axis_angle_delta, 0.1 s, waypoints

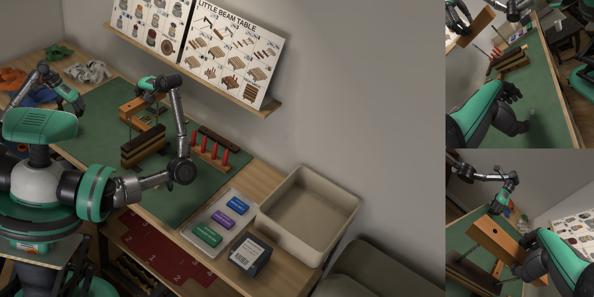R 520 -236 1132, 24 10 -97, 44 87 20, 33, tips 15 23 124, 21 71 125, 4 71 125, -13 72 121, -28 69 110. L 523 90 969, 0 0 -100, 9 100 0, 52, tips 15 -13 124, 21 -80 126, 4 -80 125, -12 -81 122, -28 -83 110. Base. Camera -882 -639 2232, 74 3 -67, 17 -98 14

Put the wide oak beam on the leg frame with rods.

right position: -0.5 -0.8 -0.8; rotation: -0.59 -0.32 0.74 0.7; gripper: 1.8; thumb: 0.0 2.8 -0.9; index: 0.0 -1.5 -0.4; middle: 0.0 -0.6 -0.2; ring: 0.0 -0.3 0.0; little: 0.0 0.0 0.0
left position: 0.0 0.0 0.0; rotation: 0.82 0.03 -0.57 0.1; gripper: 5.3; thumb: 0.0 0.1 0.0; index: 0.0 0.0 0.0; ring: 0.0 0.0 0.0; little: 0.0 0.0 0.0
base: 0.0 0.1 0.0
